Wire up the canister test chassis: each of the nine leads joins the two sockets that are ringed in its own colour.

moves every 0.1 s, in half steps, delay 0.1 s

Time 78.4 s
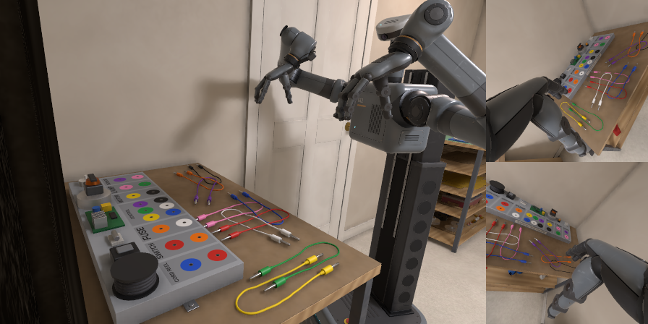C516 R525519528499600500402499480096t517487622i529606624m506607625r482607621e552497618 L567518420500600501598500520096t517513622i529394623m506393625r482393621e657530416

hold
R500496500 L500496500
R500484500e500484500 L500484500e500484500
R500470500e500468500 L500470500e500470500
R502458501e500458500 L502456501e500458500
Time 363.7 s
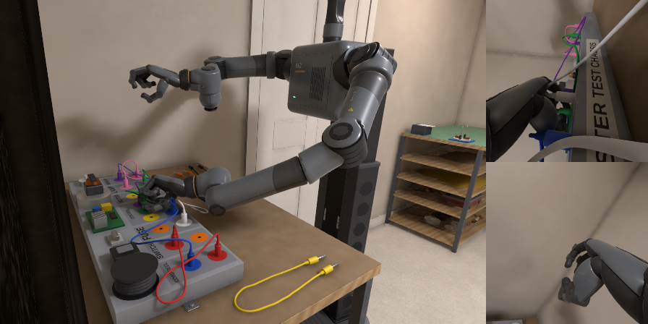C516 R416513480423564493436423495009t518528608i526565608m506544575r487540567e466494573 L431589437429556457569543442000t509463605i525445608m506455563r486457557e558536421

L503512499
L503508499
L501506498
hold
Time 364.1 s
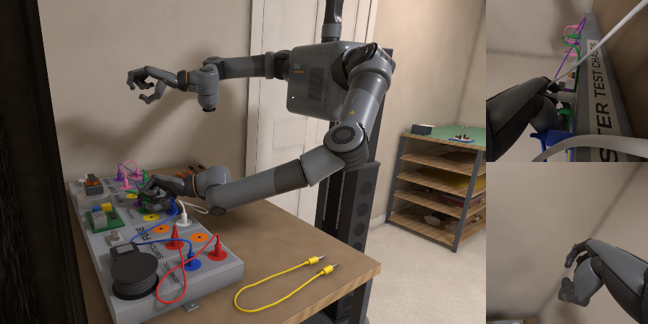C516 R415514479424564494436423495009t518528608i526565608m506544575r487540567e466494574 L431589437430557458570542442000t510463605i525445609m506455563r486457557e560538421

L500508500
hold
hold
L500502500
L500496500
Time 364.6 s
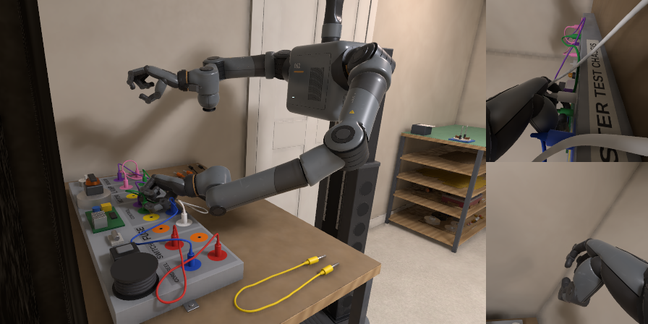C516 R415514479424564494436423495009t518528608i526565608m506544575r487540567e466494574 L431589437430557457569542441000t510463606i525445609m506455563r486457557e560538421

L500496500
hold
L500496500
hold
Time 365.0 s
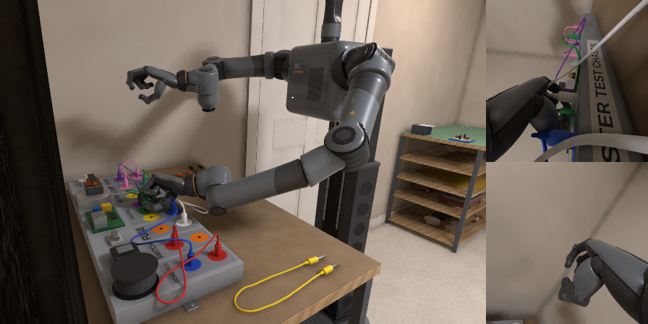C516 R415514479424564494436423495009t518528608i526565608m506544575r487540567e466494574 L431588437430557457569541441000t511464606i525445610m506455563r486457557e560538421

hold
L498498499
L500500500t508489495i499512491m500500502r500501502
Lt506499499i500500497m500501507r500503506
L500498500t505507501i501492499m500501507r500501507
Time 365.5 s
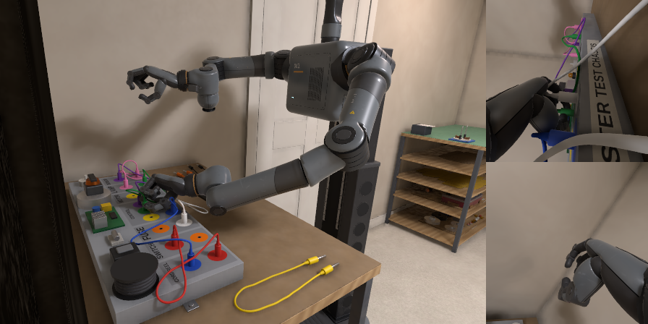C516 R415514479424564494436423495009t518528608i526565608m506544575r487540567e466494574 L431588437430557457569542441000t511464606i525445610m506455564r486457557e560538421

L500490500t505507502i501490500m500500506r500501509
L500482500t505507501i501491500m500500506r500500507
L502478501t504505501i501493501m500499506r500501504
L502478501t503504500m500499506
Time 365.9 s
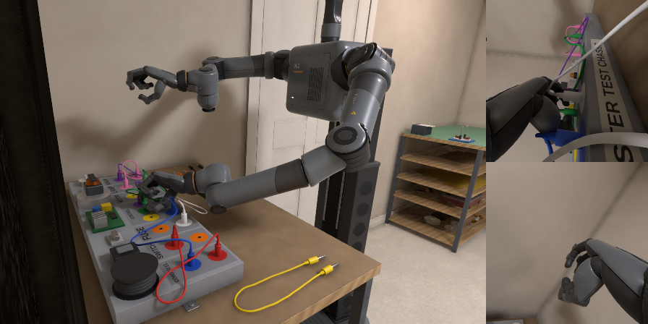C516 R415515479424564494436424495009t518528608i526565608m506544575r487540567e466494574 L431586437430557457569542441008t518471608i526435608m506457573r487459567e561538420

L502486501i500501500r500500499
L502492501t500502500
Lt499501500i500503500m500500499
Lt498500500m500501498
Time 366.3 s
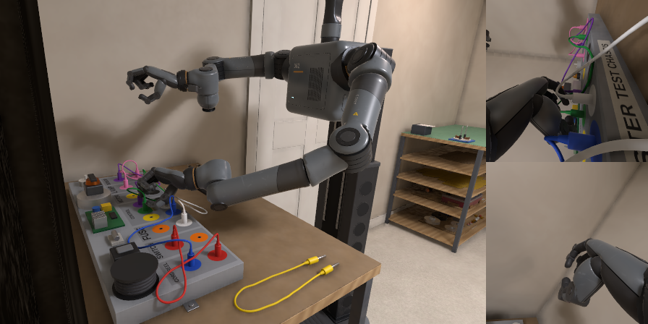C516 R415514479424564494436423495009t518528608i526565608m506544575r487540567e466494574 L431583437429556457569542441012t520474608i526435609m506456577r487460567e562538420

Lt497499500
hold
R506504501 L503496502t498499500
R527526498500494496500 L512482507
R552550492501488491500e502516508 L524466515t499499500
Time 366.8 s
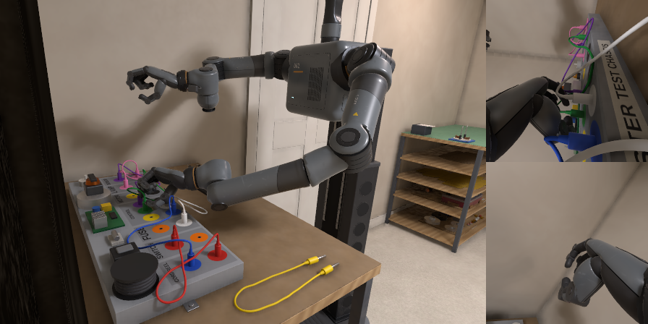C516 R415515479424564494436423495009t518528608i526565608m506544575r487540567e466494574 L431583437429556457569542441010t517473608i526436609m506457575r487459567e563539420

R568562493501484487500e503520507 L537446520507502497500
R575566492502484485500e504524509 L546432521513502494500
R576572491502484485500e505530503 L552422506521504489500
R575574490504482486500e506532501 L558426486526506485500t501500500
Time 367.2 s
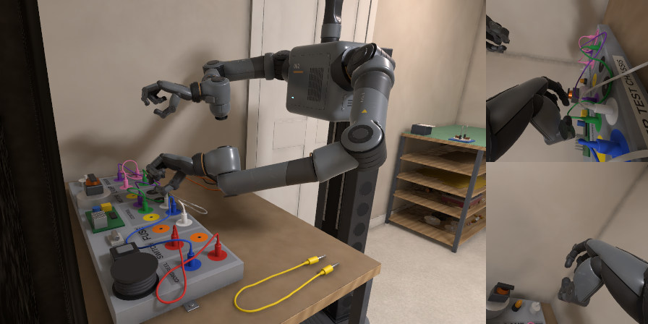C516 R428528477431571487430429487009t518528608i526565608m506544575r487540567e466498575 L438572441430560461569543442009t517472608i526436609m506457575r487459567e569534414

R573574488504482486500e506530501 L569446465527506483500
R575572490504482486500e507530497 L583472453528506482500
R575570490504484486500e506528494 L591494448528506482500
R576572491505484484500 L593502444526508481500
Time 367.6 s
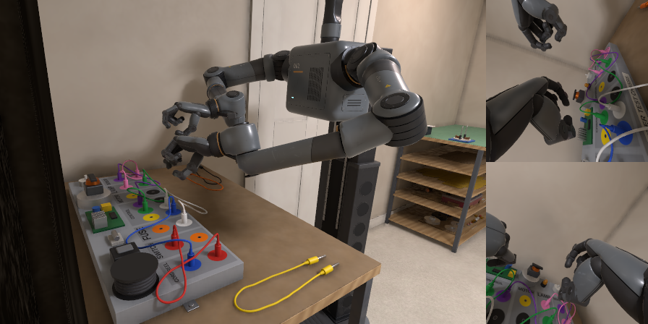C516 R444544474440578480426437476009t518528608i526565608m506544575r487540567e468505575 L453562436437574476572545447009t517472608i526436609m506457575r487459567e581516401

R575570490507484485500 L593508444525508478500
R572572490506482487500 L586508447523506479500
R566568492505484489500e509528485 L553506467516504486500
R558558493505490491500
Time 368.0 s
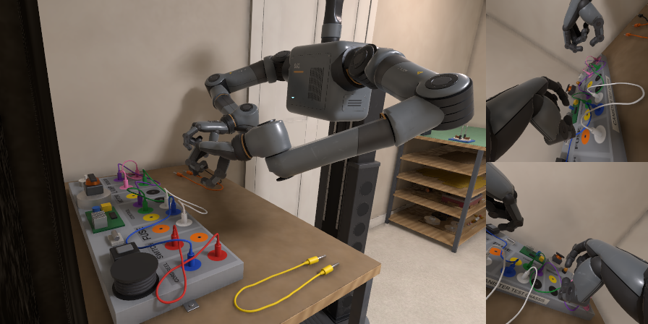C516 R460559471451584477424446464009t518528608i526565608m506544575r487540567e470513573 L473563425448585493576543452009t518472608i526436609m506457575r487459567e598507399

R534534495503494495500 L499502497
R510512499
hold
hold
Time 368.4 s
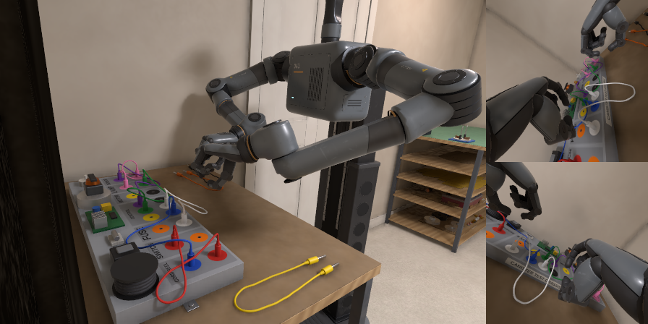C516 R468568470456587476424450459009t518528608i526565608m506544575r487540567e471516571 L475564423450587496577542452009t518472608i526436609m506457575r487459567e600506399

hold
hold
hold
Le501510503
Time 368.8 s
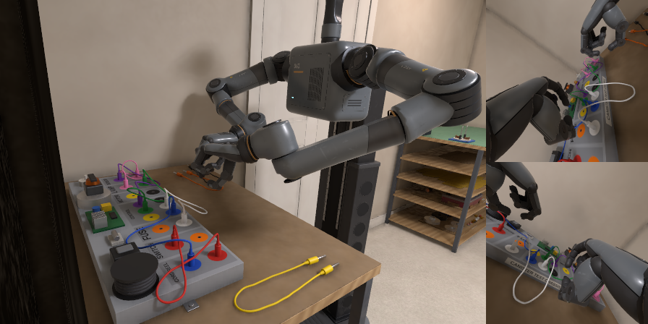C516 R468568470456587476424450459009t518528608i526565608m506544575r487540567e471516571 L475564423450587496577542452009t518472608i526436609m506457575r487459567e600506399

R500500500 Le506520506
Le505524508
Le506526509
L501500498e509534512
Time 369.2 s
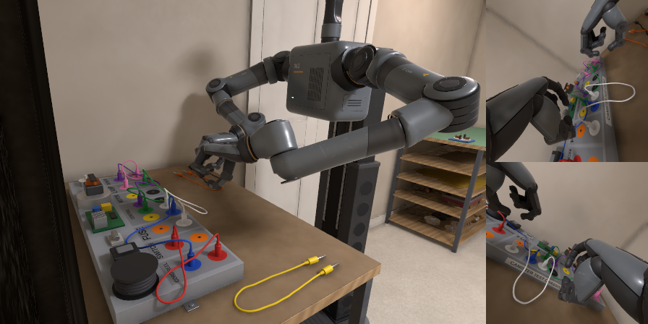C516 R468567470456587476424450459009t518528608i526565608m506544575r487540567e471516571 L475564423450587496577542452009t518472608i526436609m506457575r487459567e601510400

Le509540515
Le509546520
Le509556527
Le508564533
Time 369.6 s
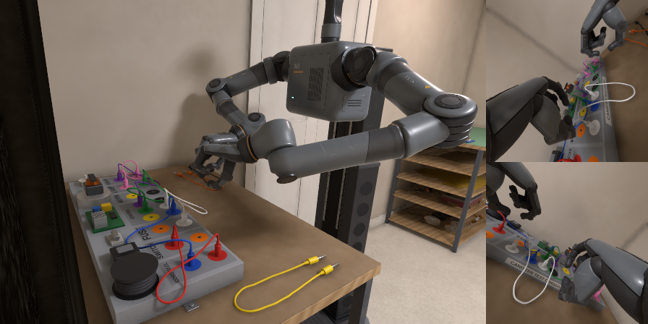C516 R468568470456587476424450459009t518528608i526565608m506544575r487540567e471516571 L475563423450587496577542452009t518472608i526436609m506457575r487459567e603518403

L501502498e505570541
Le501574548
Le498568548
L501500498500498500500
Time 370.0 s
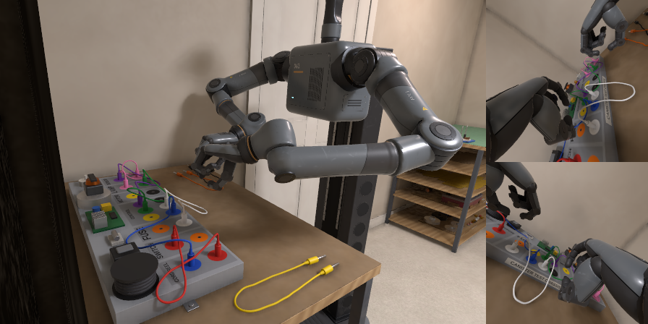C516 R468568470456587476424450459009t518528608i526565608m506544575r487540567e471516571 L475564423450586497577543452009t518472608i526436609m506457575r487459567e604533412

Le499510509
L500500500
hold
hold
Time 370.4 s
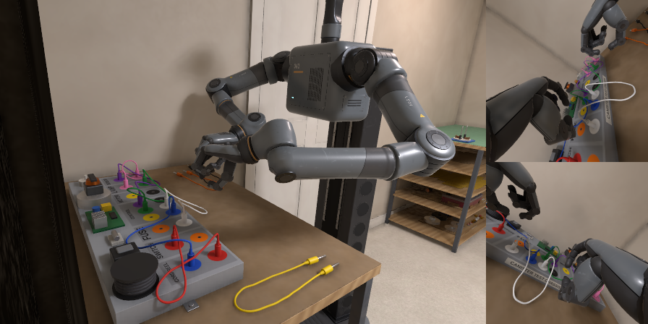C516 R468568470456587476424450459009t518528608i526565608m506544575r487540567e471516571 L475564423450586496577543453009t518472608i526436609m506457575r487459567e603538416

L521500489504502493500
L554504470513504487500
L579506455519506481500
L591508448522508476500
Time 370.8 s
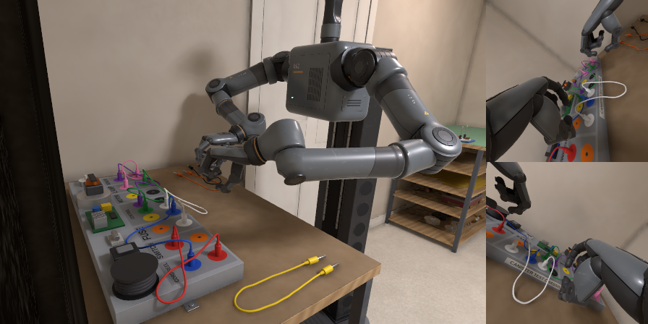C516 R468568470456587476424450459009t518528608i526565608m506544575r487540567e471516571 L483564419456590502579540454009t518472608i526436609m506457575r487459567e607536415

L593508444521508473500
L593510444520508472500e531468491
L592510446516508470500e525466490
L591508448514508469500
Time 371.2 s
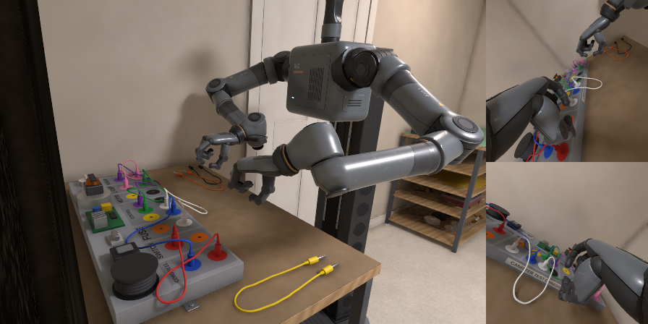C516 R468568470456587476424450459009t518528608i526565608m506544575r487540567e471516571 L503567408474595518583531454009t518472608i526436609m506457575r487459567e615529414

L595508446514508469500
L595512446513508468500
L592522446511508467500
L587538450508508465500
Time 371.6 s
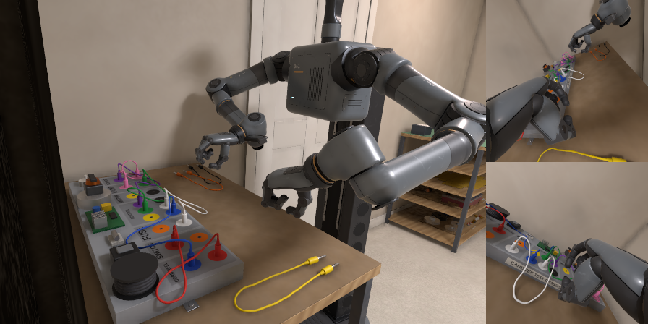C516 R468568470456587476424450459009t518528608i526565608m506544575r487540567e471516571 L523569396497596527586517451009t518472608i526436609m506457575r487459567e619521411

L576558457505508465500
L560574467504508467500
L544578475502506471500
L528574485501504475500
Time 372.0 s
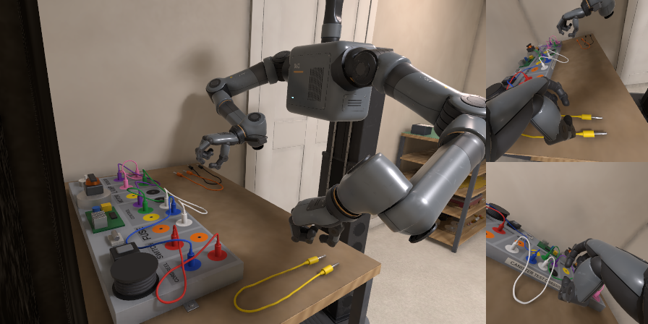C516 R468568470456587476424450459009t518528608i526565608m506544575r487540567e471516571 L539582388521593530585498447009t518472608i526436609m506457575r487459567e616518408

L518554494501504484500
L510530499
L506512499
hold
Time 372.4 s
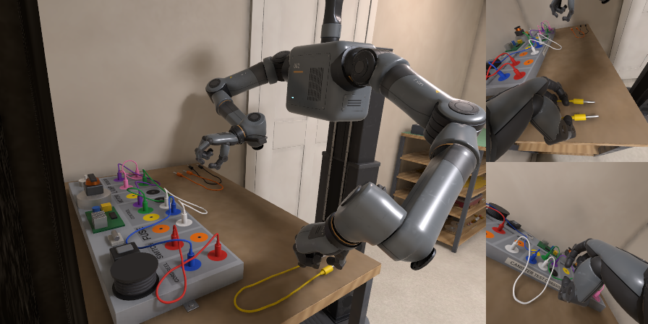C516 R468568470456587476424450459009t518528608i526565608m506544575r487540567e471516571 L543592386531590530583490445009t518472608i526436609m506457575r487459567e610521407

hold
hold
L507514507e504510505
L514526511500498500500e510514511
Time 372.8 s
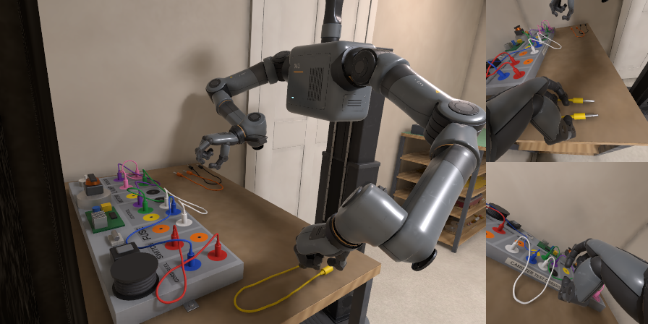C516 R468568470456587476424450459009t518528608i526565608m506544575r487540567e471516571 L543592386531590530583490445009t518472608i526436609m506457575r487459567e610521407

L517530510e508514510
L515528507
L509526505
L502524504
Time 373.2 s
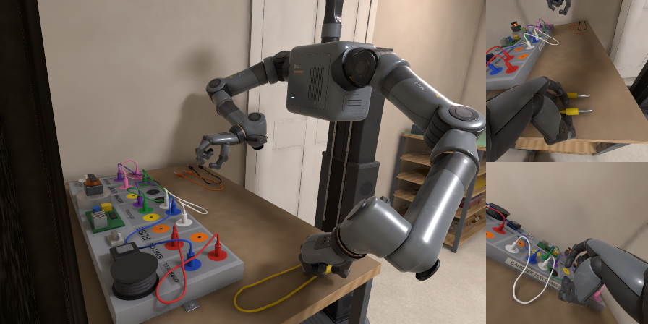C516 R468567470456587476424450459009t518528608i526565608m506544575r487540567e471516571 L546599388530590530583490446009t518472608i526436609m506457575r487459567e612524409

L500520500
L500516500
L501508498
hold
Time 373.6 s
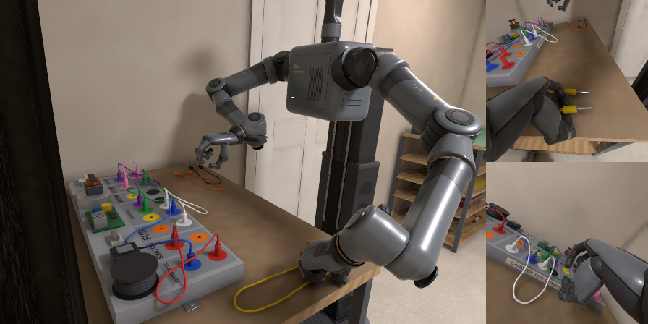C516 R468568470456587476424450459009t518528608i526565608m506544575r487540567e471516571 L546602388530590530583490446009t518472608i526436609m506457575r487460567e611525410

L502508497499498497500t499500500
hold
hold
Lt499498500i500502500
L504508498501500498500t500496500i500504500
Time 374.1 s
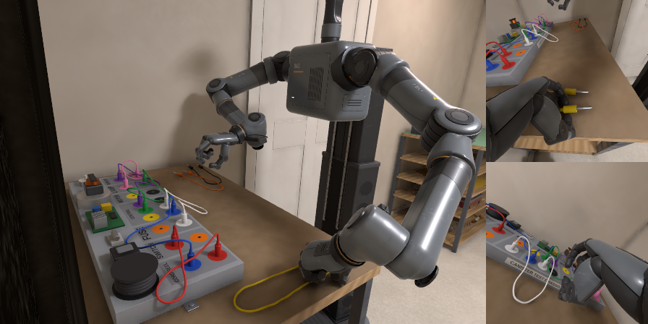C516 R468567470456587476424450459009t518528608i526565608m506544575r487540567e471516571 L546602388530591530584490446008t518471607i526436608m506457575r487460567e610525410

hold
Li500504501
Li499504501
Li500502501
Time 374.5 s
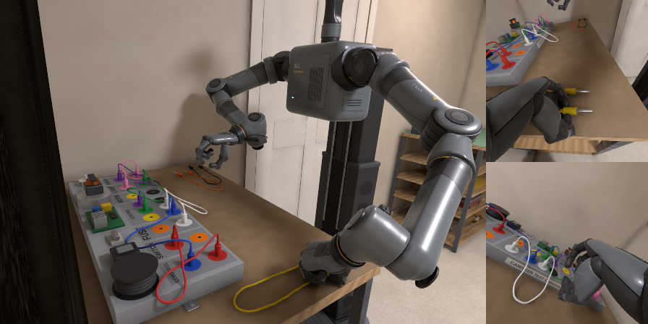C516 R468568470456587476424450459009t518528608i526565608m506544575r487540567e471516571 L546602388530590530584490446003t518468607i525440608m506457575r487460567e610525410

L503508499t500499499i500503498m500500499
Lt501491496i499510495m500500497r500500498
Lt502484493i499515491r500500497
Lt502483492i499516491m500500497
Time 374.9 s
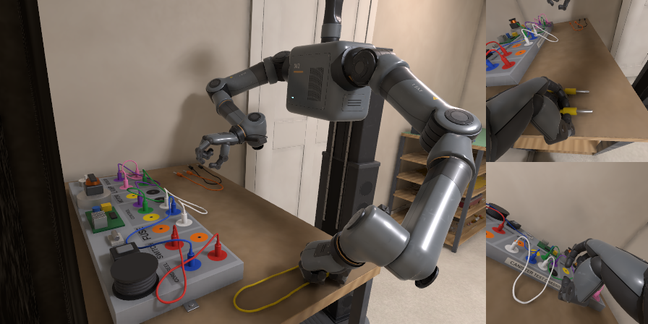C516 R468567470456587476424450459009t518528608i526565608m506544575r487540567e471516571 L546602388530590530584490446002t518468607i525442608m506457575r487460567e610525410

Lm500500497r500500497
Lm500500497r500500497
Lt503483492m500500497
Li499515491m500500497r500500497
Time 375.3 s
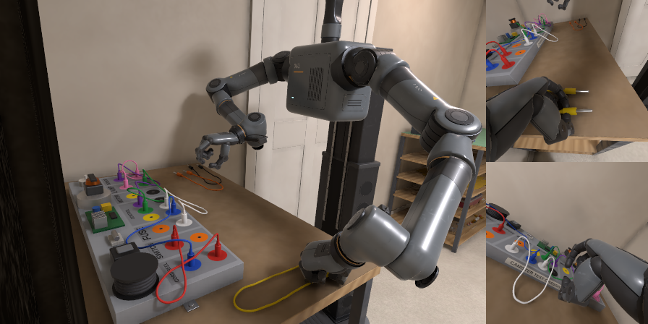C516 R468567470456587476424450459009t518528608i526565608m506544575r487540567e471516571 L547602388530591530584490446000t517467606i525444607m506456571r487459564e610525410

hold
L503496499m500500497r500500497
L502484501
L500470500t503484493i499514492m500500497r500499497
L500460500t502489496i499510495m500500497
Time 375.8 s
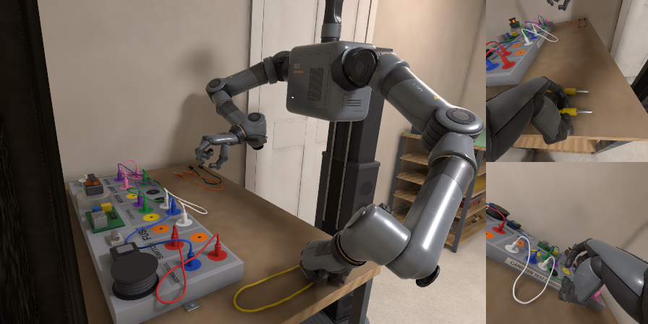C516 R468568470456587476424450459009t518528608i526565608m506544575r487540567e471516571 L547601388531590530584489446000t516466606i525444608m506456566r487459559e611525409

L500464500t502492498i499507497m500499498r500499498
L500474500t503492497r500499498
L500486500r500499499
L500496500
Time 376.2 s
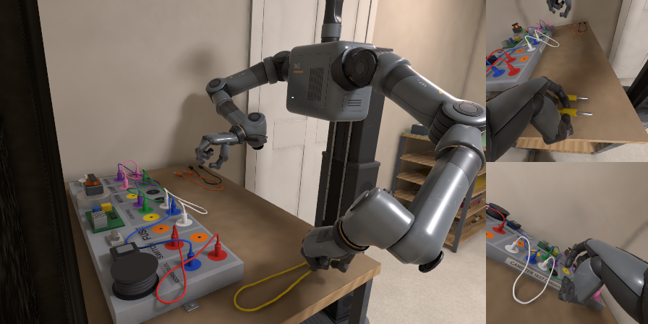C516 R468567470456587476424450459009t518528608i526565608m506544575r487540567e471516571 L547594388531590530584489446001t516467608i525444609m506456563r487458557e614521408

hold
hold
L492466509500502512500
L484434518499504525500
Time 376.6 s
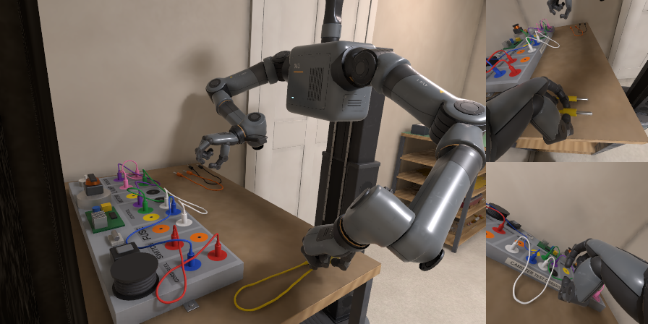C516 R468568470456587476424450459009t518528608i526565608m506544575r487540567e471516571 L547593388530590530584490446001t516467608i525444609m506455563r486457556e614521408

L481416523497506531500e547480515
L482410526497506536500t502490496i499509495
L481406523497508538500t503488495i499511494
L482410522497508538500t503486493i499512492
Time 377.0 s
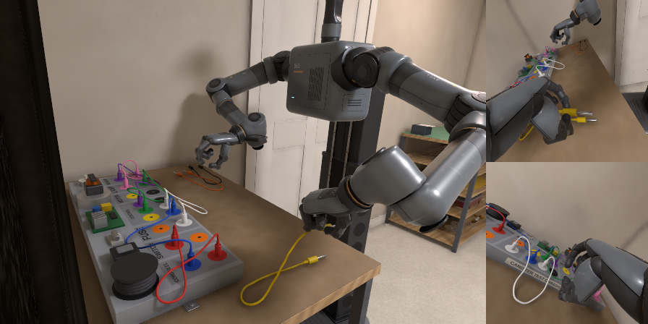C516 R468567470456587476424450459009t518528608i526565608m506544575r487540567e471516571 L542575393508596528581509443001t516467608i525444609m506455563r486457556e623516411

L480408521496506537500t504484492i499514491
L482408522496506537500t504483491i499515490
L484408523496508537500t505483491i499516490e522518525
L484408523496508537500t505483491
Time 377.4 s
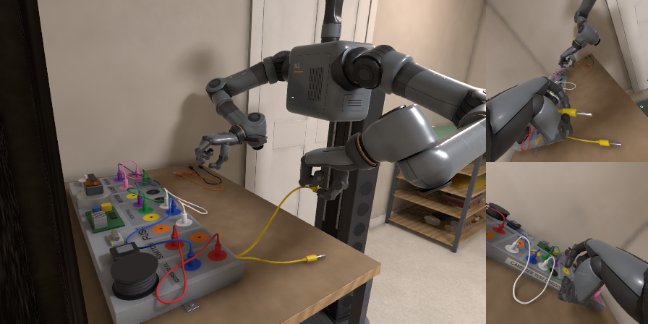C516 R468568470456587476424450459009t518528608i526565608m506544575r487540567e471516571 L537555397483595525573529438000t515466607i525444608m506455563r486457556e631515415

L482408522493506538500
L483408520493506538500
L483410520491506537500
L482410522491508537500
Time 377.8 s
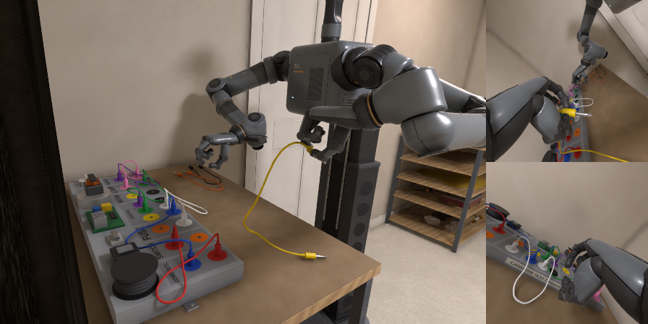C516 R468568470456587476424450459009t518528608i526565608m506544575r487540567e471516571 L533537401461589522561543433000t515466607i525445608m506455563r486457556e634519420

L482408522491508537500
L484410523490506536500
L484412530490506536500
L484414537489508538500
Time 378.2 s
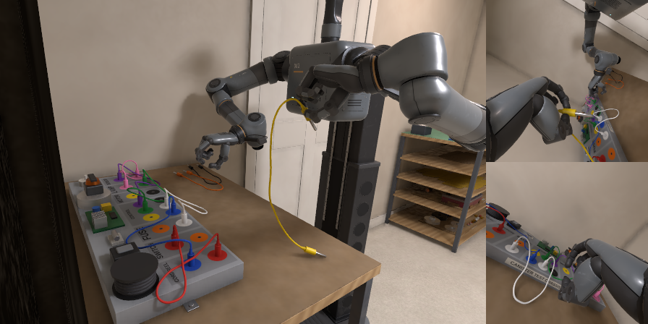C516 R468568470456587476424450459009t518528608i526565608m506544575r487540567e471516571 L528515406437575518542553427000t514466607i525445608m506455563r486457556e633523421

L485418547487508537500e478532505
L487426555485506536500t506485493i499514491
L490436566486506534500t505486494i499513492
L493444576485506536500t506485492i499514490
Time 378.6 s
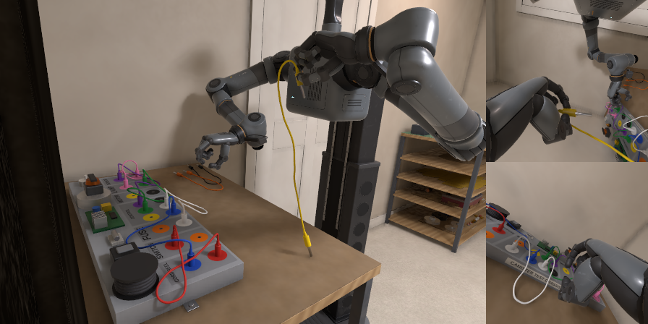C516 R468568470456587476424450459009t518528608i526565608m506544575r487540567e471516571 L525497417420558515524554419000t515466607i525445608m506455563r486457556e629529423

L495454584485508536500t506483491i499516489
L496464587486508534500
L496470582491506523500
L496482571496502510500
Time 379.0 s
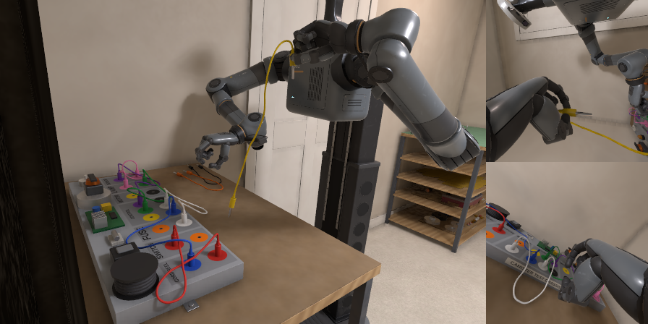C516 R468568470456587476424450459009t518528608i526565608m506544575r487540567e471516571 L524487435408538514507549413000t515466607i525445608m506455563r486457556e626537427

L497524543499498502500t505484492i499514490
L496558514500494500500t504489495i499510493m500499499
L497548501t504492496i499508495
Lt504491496i499509495
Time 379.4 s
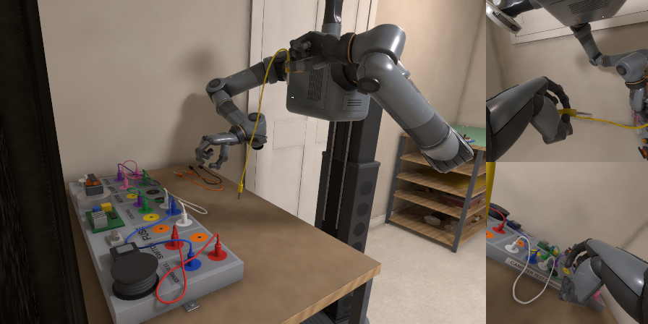C516 R468568470456587476424450459009t518528608i526565608m506544575r487540567e471516571 L523493442407536511508549413000t515466607i525444608m506455563r486457556e628541434

Li499508495
Lt503492497i499507496
L500500500
hold
